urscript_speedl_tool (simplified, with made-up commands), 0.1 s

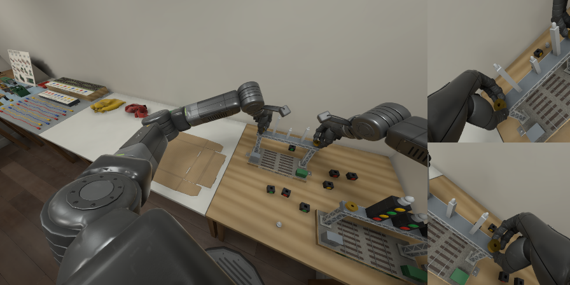R 384 423 382, -6 100 4, 31 -2 95, 9, tips 10 34 122, 24 63 125, 5 54 120, -10 40 62, -21 39 55. L 189 421 469, 6 100 -2, -62 2 -78, 15, tips 17 -31 124, 23 -61 124, 6 -62 125, -10 -40 62, -21 -40 56. Base. Head 40 43. Camera 589, -3 72 69, 100 5 0

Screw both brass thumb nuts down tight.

right: speedl(in_tool([0.005, -0.004, -0.001, -0.10, 0.00, 1.42]), a=5)
right: rq_move(255)
right: set_thumb([-0.003, -0.074, 0.044])
right: set_index([0.008, 0.037, 0.009])
right: set_middle([0.007, 0.028, 0.011])
right: set_ring([0.000, 0.000, -0.011])
right: set_little([-0.005, 0.000, -0.016])
left: speedl(in_tool([-0.001, 0.003, 0.008, -0.09, 0.06, 1.35]), a=5)
left: rq_move(254)
left: set_thumb([-0.010, 0.033, 0.012])
left: set_index([0.012, -0.028, 0.011])
left: set_middle([0.005, -0.027, 0.010])
left: set_ring([0.001, 0.000, -0.027])
left: set_little([-0.004, 0.002, -0.015])
set_base([0.000, 0.000, 0.00])
set_head([0.00, 0.00])
